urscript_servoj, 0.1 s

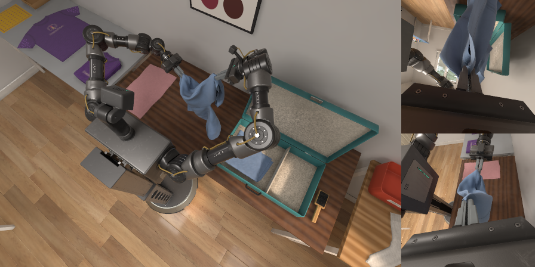R joints 139 39 -112 84 -51 74 68, 493 -180 590, -19 72 -67, 97 25 0, 2. L joints 119 38 -119 106 0 40 -85, 497 41 448, -17 -90 -40, 98 -18 0, 4. Torso joints 778. Base. Camera -15 -450 1261, 31 24 -92, 56 -83 -3
servoj([2.4183, 0.6801, -1.9516, 1.4744, -0.8856, 1.2896, 1.1867]) # right
rq_move(250) # right
servoj([2.0775, 0.6677, -2.0764, 1.8491, 0.0011, 0.6909, -1.4794]) # left
rq_move(247) # left
set_torso([0.778])
set_base([0.000, 0.000, 0.0000])

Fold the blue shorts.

servoj([2.3969, 0.7559, -1.9260, 1.5532, -0.8941, 1.2069, 1.2186]) # right
rq_move(255) # right
servoj([2.1924, 0.6772, -2.0991, 1.8166, -0.0363, 0.7852, -1.4276]) # left
rq_move(243) # left
set_torso([0.777])
